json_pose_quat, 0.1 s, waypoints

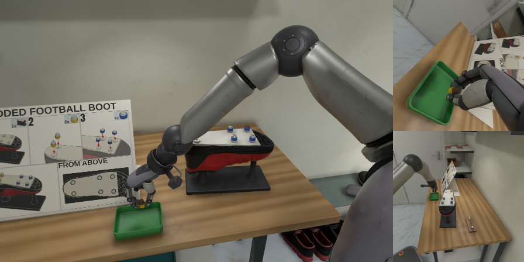R 526 88 64, 0 0 -100, 68 73 0, 10, tips 13 27 104, 20 50 105, 5 50 105, -8 36 47. Base. Camera 101 304 510, 64 -61 -47, -70 -72 0
{"arm": {"position": [0.526, 0.088, 0.064], "rotation": [0.000, -0.365, -0.931, 0.000], "gripper": 0.010, "thumb": [0.013, 0.027, 0.104], "index": [0.020, 0.050, 0.105], "middle": [0.005, 0.050, 0.105], "ring": [-0.008, 0.036, 0.047]}, "base": [0.000, 0.000, 0.000]}

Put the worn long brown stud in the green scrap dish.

{"arm": {"position": [0.526, 0.088, 0.065], "rotation": [-0.001, -0.364, -0.931, 0.000], "gripper": 0.000, "thumb": [0.014, 0.037, 0.101], "index": [0.019, 0.045, 0.104], "middle": [0.005, 0.045, 0.103], "ring": [-0.008, 0.035, 0.047]}}
